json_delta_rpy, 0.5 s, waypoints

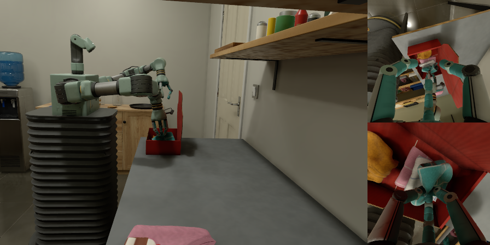R 487 -55 88, 17 0 -98, 0 -100 0, 0, tips 0 -14 147, 6 2 148, -4 2 148. L 496 242 271, 13 -37 -92, 95 30 1, 52, tips 0 34 146, 29 -17 147, -30 -17 146. Base. Camera 470 -1425 443, 10 98 -20, 99 -9 4

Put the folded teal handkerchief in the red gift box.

{"right": {"position": {"x": 0.7, "y": 24.3, "z": -24.6}, "rotation": {"roll": 0.1, "pitch": 0.0, "yaw": 0.0}, "grip": 0.11, "thumb": {"thumb_x": 0.0, "thumb_y": 18.9, "thumb_z": -10.2}, "index": {"index_x": -24.0, "index_y": -11.9, "index_z": -16.9}, "middle": {"middle_x": 23.0, "middle_y": -12.7, "middle_z": -17.6}}, "left": {"position": {"x": 0.0, "y": -0.1, "z": 0.0}, "thumb": {"thumb_x": 0.0, "thumb_y": 0.1, "thumb_z": 0.0}, "index": {"index_x": 0.0, "index_y": -0.7, "index_z": -0.1}, "middle": {"middle_x": -0.2, "middle_y": 0.0, "middle_z": -0.1}}, "base": {"forward": 0.0, "left": 0.2, "turn_left": 0.0}}
